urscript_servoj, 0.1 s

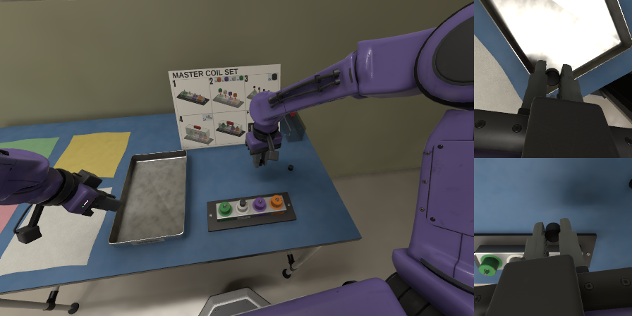R joints 144 11 19 104 -12 -55 37, 500 -174 108, 1 0 -100, 11 -99 0, 18. L joints 170 -15 -14 133 65 -49 -83, 415 246 154, 22 -22 -95, -71 -71 0, 18. Torso joints 741. Base. Head -12 50. Camera 125 -16 602, 63 -13 -77, -21 -98 0
servoj([2.5193, 0.1881, 0.3337, 1.8080, -0.2166, -0.9577, 0.6447]) # right
rq_move(205) # right
servoj([2.9596, -0.2681, -0.2434, 2.3196, 1.1424, -0.8538, -1.4464]) # left
rq_move(206) # left
set_torso([0.741])
set_base([0.000, 0.000, 0.0000])
set_head([-0.2111, 0.8735])

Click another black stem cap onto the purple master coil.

servoj([2.6299, 0.1806, 0.3479, 1.9857, -0.2304, -0.8924, 0.6949]) # right
rq_move(255) # right
servoj([2.9585, -0.2670, -0.2432, 2.3208, 1.1437, -0.8503, -1.4501]) # left
rq_move(255) # left
set_base([0.000, 0.000, -0.0001])
